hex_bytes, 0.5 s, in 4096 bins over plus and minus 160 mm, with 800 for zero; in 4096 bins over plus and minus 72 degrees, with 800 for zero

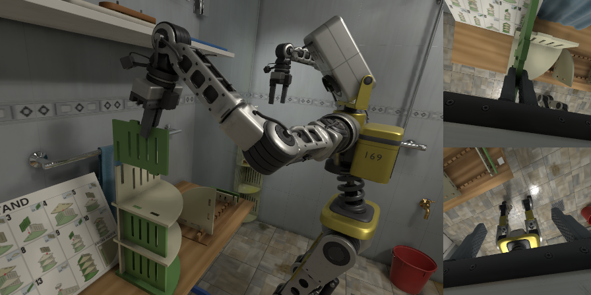R 256 81 1074, 0 100 0, 61 0 79, 110. L -163 137 546, -28 95 14, 44 0 90, 7. Base. Camera 602, 2 28 96, 100 -8 0

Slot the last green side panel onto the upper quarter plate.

8008008008008008000007A181A90B800800800FFF800800800
